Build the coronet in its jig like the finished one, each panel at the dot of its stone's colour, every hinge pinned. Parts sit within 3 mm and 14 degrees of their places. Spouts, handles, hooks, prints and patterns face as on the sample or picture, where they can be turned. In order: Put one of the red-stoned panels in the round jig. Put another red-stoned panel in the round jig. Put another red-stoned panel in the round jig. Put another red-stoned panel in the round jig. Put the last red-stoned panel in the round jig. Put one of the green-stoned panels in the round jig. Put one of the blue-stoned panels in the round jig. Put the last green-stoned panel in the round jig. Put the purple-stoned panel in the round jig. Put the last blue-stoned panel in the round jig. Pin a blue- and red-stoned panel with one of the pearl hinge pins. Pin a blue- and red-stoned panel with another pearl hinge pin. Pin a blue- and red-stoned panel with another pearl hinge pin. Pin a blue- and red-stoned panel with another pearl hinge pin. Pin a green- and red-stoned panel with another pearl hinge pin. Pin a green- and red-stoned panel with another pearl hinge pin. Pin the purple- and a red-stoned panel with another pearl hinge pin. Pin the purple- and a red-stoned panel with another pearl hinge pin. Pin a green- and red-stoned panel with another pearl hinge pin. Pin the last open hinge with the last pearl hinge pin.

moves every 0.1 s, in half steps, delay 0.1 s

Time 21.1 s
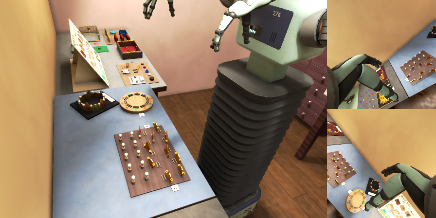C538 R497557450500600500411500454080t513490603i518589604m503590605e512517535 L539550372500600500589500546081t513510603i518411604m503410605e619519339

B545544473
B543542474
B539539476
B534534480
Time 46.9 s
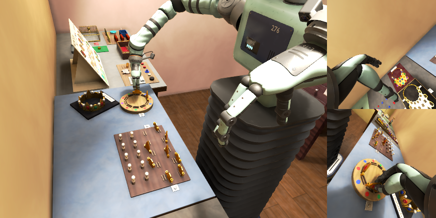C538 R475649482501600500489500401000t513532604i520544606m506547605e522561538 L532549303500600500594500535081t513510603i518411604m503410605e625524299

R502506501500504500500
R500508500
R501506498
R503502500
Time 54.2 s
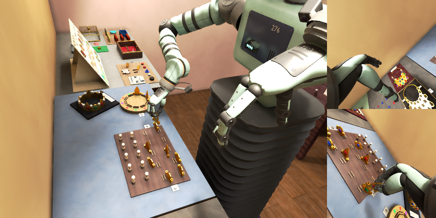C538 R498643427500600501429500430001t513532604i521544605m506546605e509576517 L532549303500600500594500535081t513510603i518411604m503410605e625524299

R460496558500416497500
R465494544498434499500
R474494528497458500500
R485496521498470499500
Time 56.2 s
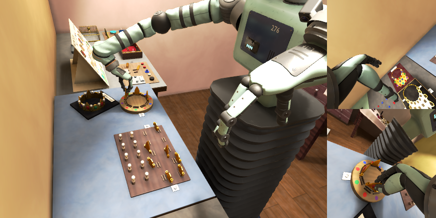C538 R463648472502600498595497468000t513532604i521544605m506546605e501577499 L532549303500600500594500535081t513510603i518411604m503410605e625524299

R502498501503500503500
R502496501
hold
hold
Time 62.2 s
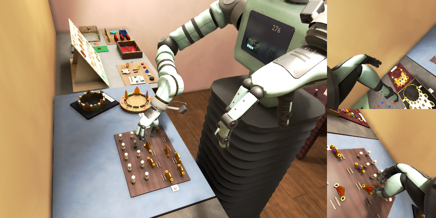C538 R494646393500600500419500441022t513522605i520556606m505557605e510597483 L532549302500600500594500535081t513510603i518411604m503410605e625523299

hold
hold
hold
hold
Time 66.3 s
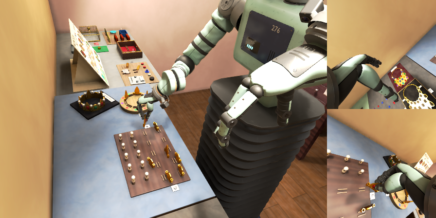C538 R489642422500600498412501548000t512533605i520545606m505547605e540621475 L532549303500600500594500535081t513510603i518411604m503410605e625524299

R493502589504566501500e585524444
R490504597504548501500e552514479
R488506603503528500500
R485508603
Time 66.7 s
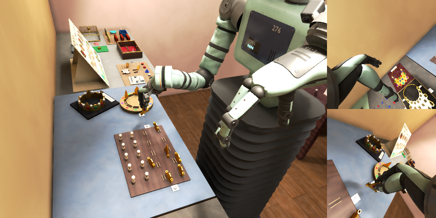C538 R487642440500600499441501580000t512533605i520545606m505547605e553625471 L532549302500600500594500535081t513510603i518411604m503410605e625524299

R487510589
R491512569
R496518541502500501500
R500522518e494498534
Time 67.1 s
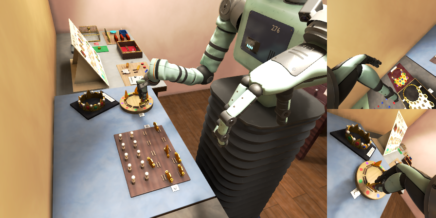C538 R484645458500600500442500582000t512533605i520545606m505547605e553626483 L532549303500600500594500535081t513510603i518411604m503410605e625524299

R500514506
hold
hold
hold
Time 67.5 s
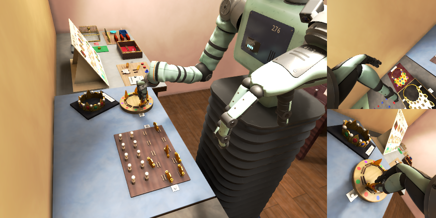C538 R484648459500600501442499582000t512533605i520545606m505547605e553625486 L532549303500600500594500535081t513510603i518411604m503410605e625524299

hold
R504498501497510503500
R504500498495516503500
R503504497496512502500
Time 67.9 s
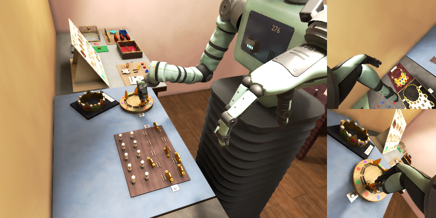C538 R484648458498600498448501585000t512533605i520545606m505547605e554626483 L532549303500600500594500535081t513510603i518411604m503410605e625524299

R500506500
R500508503
R502506504
Rt503509497i499494498
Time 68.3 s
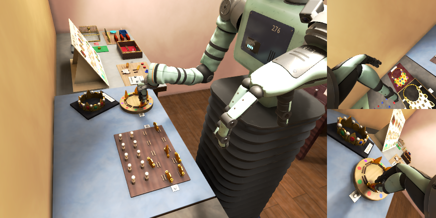C538 R484650458498600498449501586000t512533605i520545606m505547605e554626483 L532549303500600500594500535081t513510603i518411604m503410605e625524299

hold
R502498501
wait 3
R500500503t501504499i499497499m500498499
Rt501500500i500501500m500499500
Rt500499500m500501500
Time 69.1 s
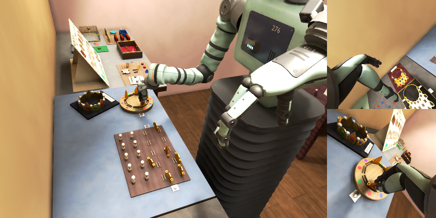C538 R484651458498600498449501586000t513533605i521545606m505547605e554626483 L532549303500600500594500535081t513510603i518411604m503410605e625524299

Rt500499500i500502500m500502500
Rt500498500i500502500m500503500
Rt500497500i500503500m500503500
R503494503t500491499i500511500m500508500
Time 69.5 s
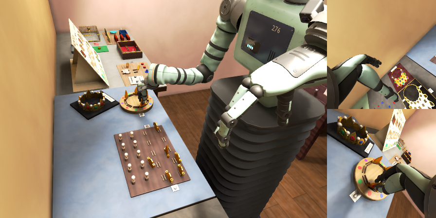C538 R484651458498600498449501586006t513530605i521547606m505550605e554626483 L532549303500600500594500535081t513510603i518411604m503410605e625524299

R503488503t500491500i499511500m500508500
R502478501i499507499m500505500
R504466495500498500500t500497500
R512458474500488500500
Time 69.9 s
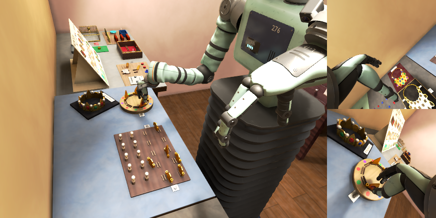C538 R484646458498600498449501586022t513522605i520556605m506557605e555626480 L532549303500600500594500535081t513510603i518411604m503410605e625524299

R523458449500474500500e501498480
R531470427500462500500
R537482413500452500500
R540490408500442500500e485498508
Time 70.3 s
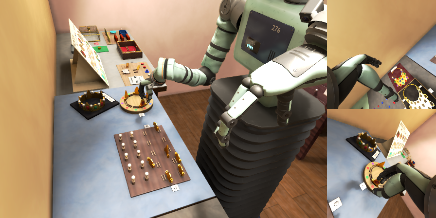C538 R490640442498600498427500569022t513522605i520557605m506557605e555626477 L532549303500600500594500535081t513510603i518411604m503410605e625524299

R540496405500438500500e467494517
R540498405501436498500e456488515
R540498405501434498500e448482511
R541500406498434499500e442478503
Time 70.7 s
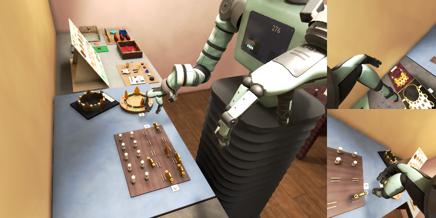C538 R499640420499600500404499527022t513522605i520557605m506557605e546623480 L532549303500600500594500535081t513510603i518411604m503410605e625524299

R541502406498436499500e439474495
R541504406500442497500e440472480
R540506410500448497500e445470472
R534512424498460499500e457474471
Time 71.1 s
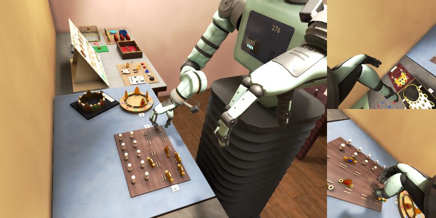C538 R508641400500600501401500483022t513522605i520557605m506557605e534618476 L532549303500600500594500535081t513510603i518411604m503410605e625524299

R525518440498472499500
R516522463498484499500
R509522484497492500500
R504512495
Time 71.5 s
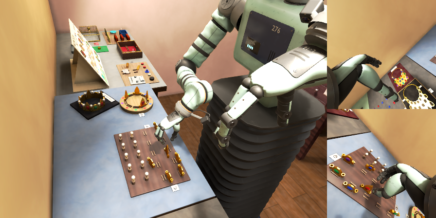C538 R512646390500600500405500469022t513522605i520557605m506557605e530615471 L532549303500600500594500535081t513510603i518411604m503410605e625524299

R502502501
hold
hold
hold
R500512503t500506500i500495500m500495500
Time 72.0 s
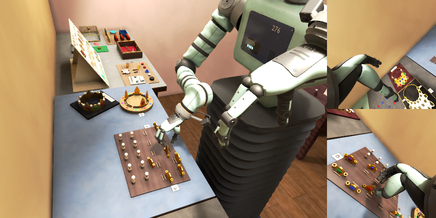C538 R512647390500600500405500469022t513522605i520557605m506557605e530615471 L532549303500600500594500535081t513510603i518411604m503410605e625524299

R500526503
R502528501t500506500i500495500m500495500
R502522501t500505500i500495500m500495500
R500514503t500505500i500495500m500495500
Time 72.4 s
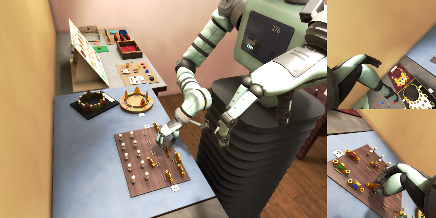C538 R512653390500600500405500469010t513528605i520551605m506551605e530615472 L532549303500600500594500535081t513510603i518411604m503410605e625524299

R500506503t500505500i500495500m500495500
Rt500505500i500495500m500495500
Rt500502500i500494500m500495500
Rt500503498i499499499m500499499
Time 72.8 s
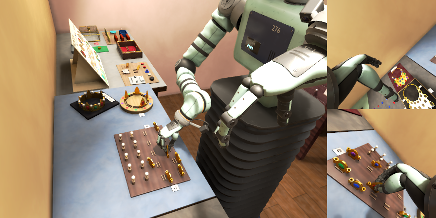C538 R511654390500600500405500469002t513531605i521546606m506546606e530615472 L532549303500600500594500535081t513510603i518411604m503410605e625524299

Rt501508497i499498498m499498498
Rt501510496
Rt501509498i499497499m500497499
Rt501507498
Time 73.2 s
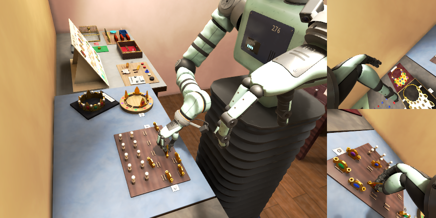C538 R511654390500600500405500469001t513533604i520547605m505547605e530615472 L532549303500600500594500535081t513510603i518411604m503410605e625524299

R503494503
R502480504e494496498
R498464509500496500500e488492505
R484456528500472500500
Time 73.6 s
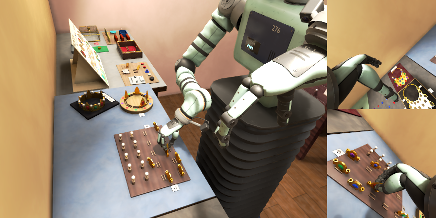C538 R511650390500600500405500468001t513533604i520546606m506546606e529614473 L532549303500600500594500535081t513510603i518411604m503410605e625524299

R471458549500444500500
R465468559500428500500
R464480561501418498500
R466486558501414498500
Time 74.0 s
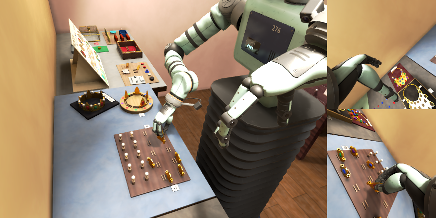C538 R504644402500600500433500426001t513533604i520546606m506546606e514600493 L532549303500600500594500535081t513510603i518411604m503410605e625524299

R469490555498414499500
R469492552498416499500
R470494551500416497500
R467496548500416497500
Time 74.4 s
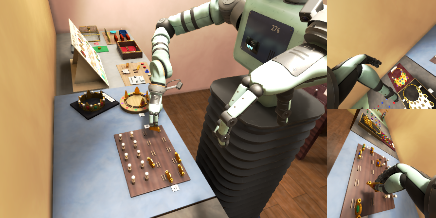C538 R498643413500600501491501400001t513533604i520546606m506546606e504579506 L532549303500600500594500535081t513510603i518411604m503410605e625524299

R465496547498416499500
R467494545497416500500t500506498m499496498
R472494545498416499500
R475496544498416499500
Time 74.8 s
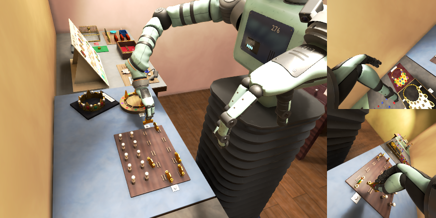C538 R491643423500600500552500415001t513533604i520546606m505546605e502574504 L532549303500600500594500535081t513510603i518411604m503410605e625524299

R474496543500416500500
R474498543500414500500
R474498546500414500500
R472498547502414501500
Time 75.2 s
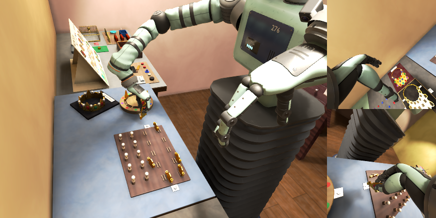C538 R485642432501600499593499463001t513533604i520546606m505546605e500575495 L532549303500600500594500535081t513510603i518411604m503410605e625524299

R471498549502416501500
R470500551502416501500
R469500552503414503500
R466500558503414503500
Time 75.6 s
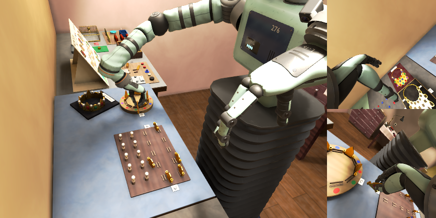C538 R478643443501600499597500526001t513533604i520546606m505546605e498574487 L532549303500600500594500535081t513510603i518411604m503410605e625524299

R464504561502416501500
R464508561502424501500
R465512559503434503500
R478518541503458503500
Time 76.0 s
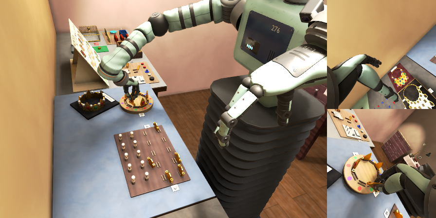C538 R470645455500600500567500574001t513533604i520546606m505546605e499575488 L532549303500600500594500535081t513510603i518411604m503410605e625524299

R490522521502484501500
R498516509502496501500
hold
hold
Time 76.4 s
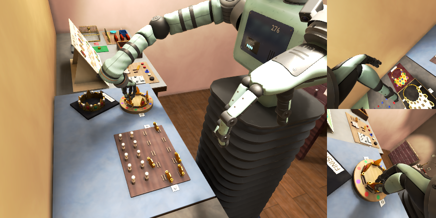C538 R469648458500600501561499579001t513533604i520546606m505546605e500578488 L532549303500600500594500535081t513510603i518411604m503410605e625524299

hold
hold
R500500503492492503500e501498514
R499502504486486507500
R500504503489490507500
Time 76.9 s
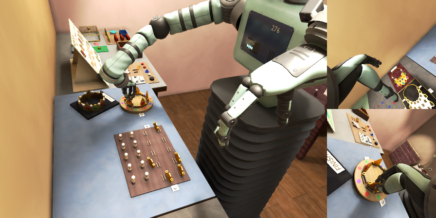C538 R468649458498600497558504581001t513533604i520546606m505546605e500578491 L532549303500600500594500535081t513510603i518411604m503410605e625524299

R500506503
R502508501
R500506500
R502504501
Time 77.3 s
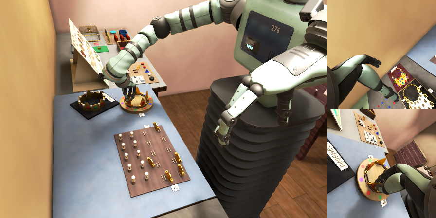C538 R468651458496600494555507583001t512533604i520546606m505546605e501579492 L532549303500600500594500535081t513510603i518411604m503410605e625524299

hold
hold
hold
Rt499506498
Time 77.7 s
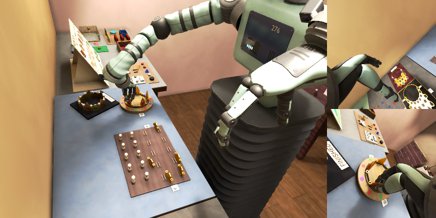C538 R468651458496600494555507583000t513533604i520546606m505546605e501579492 L532549303500600500594500535081t513510603i518411604m503410605e625524299

hold
hold
R502500501t500503499i500498499m500498499
Rt501500500i500501500m500499500
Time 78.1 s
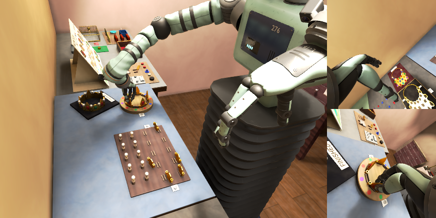C538 R468651458496600494555507583001t512533604i520546605m505546605e501579492 L532549303500600500594500535081t513510603i518411604m503410605e625524299

Rt500499500m500501500
Rt500499500i500502500m500502500
Rt500498500i500503500m500503500
Rt500497500i500503500m500503500
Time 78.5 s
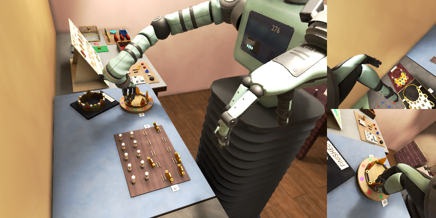C538 R468651458496600494555507583004t512531605i520547605m505548605e501579492 L532549303500600500594500535081t513510603i518411604m503410605e625524299

R502494501t500491500i500508500m500508500
R502488501i500508500m500508500
R506476500500504500500i500506500
R511466493500514500500
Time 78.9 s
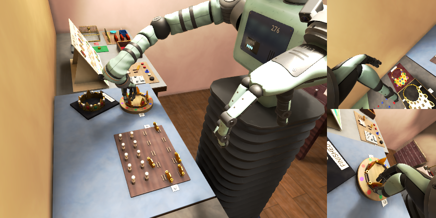C538 R468650458496600494556507583019t512523605i520555605m505555605e500578493 L532549303500600500594500535081t513510603i518411604m503410605e625524299

R520468483501542498500
R529474472501570498500
R530482468501584498500
R528488471500586497500
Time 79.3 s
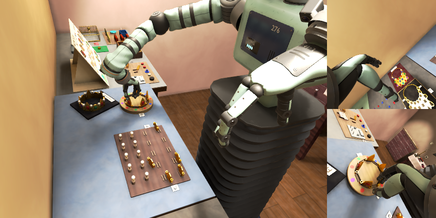C538 R473644453494600496583507556022t512522605i520557605m505557605e499573492 L532549303500600500594500535081t513510603i518411604m503410605e625524299

R528492474500586497500
R528494477500586497500
R525496477498586499500
R525496477498586499500
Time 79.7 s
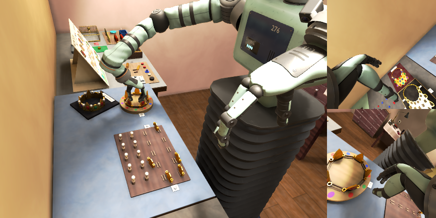C538 R478643447494600501600506494022t512522605i520557605m505557605e500573499 L532549303500600500594500535081t513510603i518411604m503410605e625524299

R525496477497586497500
R524498478497586497500
R522498477497586497500e523496554
R522498477497586497500
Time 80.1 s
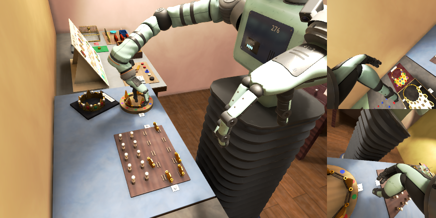C538 R483642441497600503576505435022t512522605i520557605m505557605e505573511 L532549303500600500594500535081t513510603i518411604m503410605e625524299

R523498480497586500500
R523500480497586500500
R524500478497586500500
R525500477497586500500
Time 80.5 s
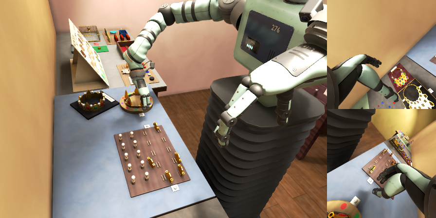C538 R488643437500600504520504402022t512522605i520557605m505557605e509571519 L532549303500600500594500535081t513510603i518411604m503410605e625524299

R526500475497584500500
R529502472497584500500
R528502471496586502500
R526504472496586505500
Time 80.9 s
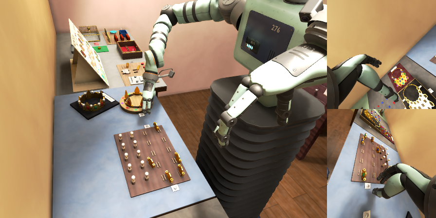C538 R494644431502600503458503410022t512522605i520557605m505557605e513581520 L532549303500600500594500535081t513510603i518411604m503410605e625524299

R528510471497586503500
R528516471497582503500
R521524479500554503500
R512526489502526501500
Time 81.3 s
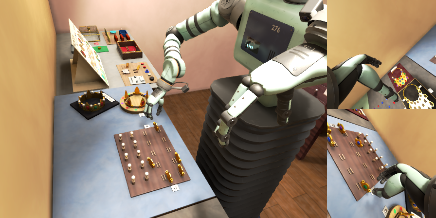C538 R500647424501600499414500450022t512522605i520557605m505557605e522601510 L532549303500600500594500535081t513510603i518411604m503410605e625524299

R507518498502510501500
hold
hold
hold
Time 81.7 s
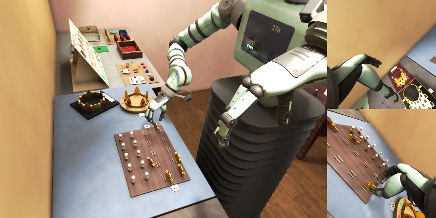C538 R500650423500600500410500456022t512522605i520557605m505557605e523603508 L532549303500600500594500535081t513510603i518411604m503410605e625524299

hold
hold
R500508503t500506500i500495500m500495500
R500518503
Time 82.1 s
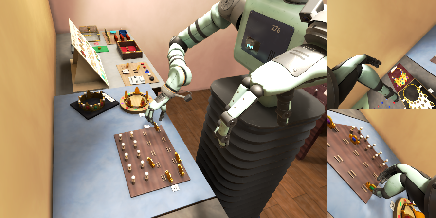C538 R500651423500600500410500456020t512523605i520556606m505556605e523604509 L532549303500600500594500535081t513510603i518411604m503410605e625524299

R500518503t500506500i500494500m500495500
R502514501t500505500i500494500m500495500
R502510501t500505500i500494500m500495500
Rt500505500i500494500m500495500
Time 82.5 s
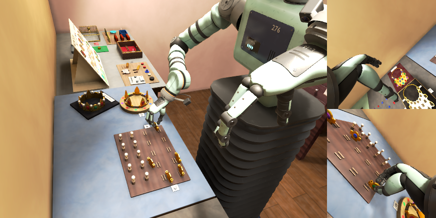C538 R500655423500600500410500456006t512530605i520548606m505549606e524604508 L532549303500600500594500535081t513510603i518411604m503410605e625524299

Rt500505500i500494500m500494500
R502498501t500504500i500495500m500494500
Rt501503499i499497499m500499499
Rt501508497i499496498m500498498
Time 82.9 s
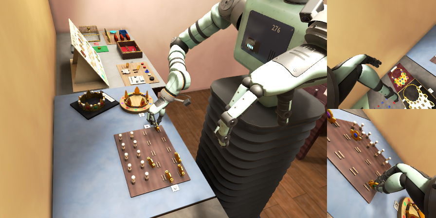C538 R500655423500600500410500456001t512531606i520544606m505545606e524604508 L532549303500600500594500535081t513510603i518411604m503410605e625524299

Rt501510496
hold
Rt501508497
R502494501
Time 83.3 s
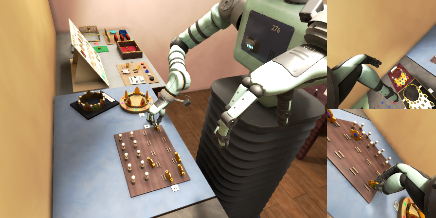C538 R500655423500600500410500456000t512533604i521545606m505546606e524605508 L532549303500600500594500535081t513510603i518411604m503410605e625524299

R502480504
R500462506500496500500
R493444518500486500500
R481432534499472502500
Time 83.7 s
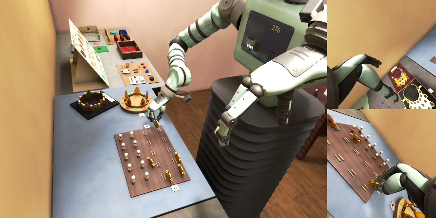C538 R500648425500600500413500452000t512533604i521545606m505546606e522601511 L532549303500600500594500535081t513510603i518411604m503410605e625524299

R468440559499452502500
R456452579500434500500
R454468584498424499500
R457482581496422499500e488362553
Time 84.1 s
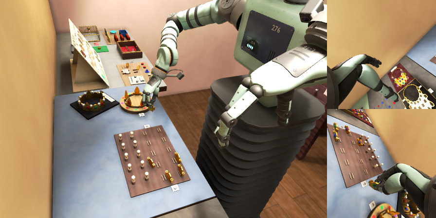C538 R491638439500600500443500418000t512533604i521545606m506546606e518575529 L532549303500600500594500535081t513510603i518411604m503410605e625524299

R459488570497432500500
R458490561497444500500
R460494556497446500500e503478508
R459498563499438502500e512524508
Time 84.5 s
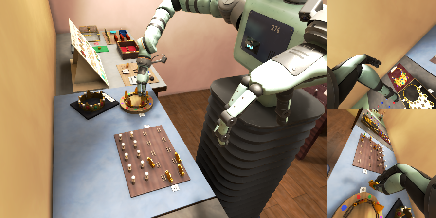C538 R482636453500600498487498401000t512533604i521545606m506546606e517560533 L532549303500600500594500535081t513510603i518411604m503410605e625524299

R458500577497424500500t502507498m500496498e502542494
R453504586496420499500
R449510588496422499500
R453522576498436499500
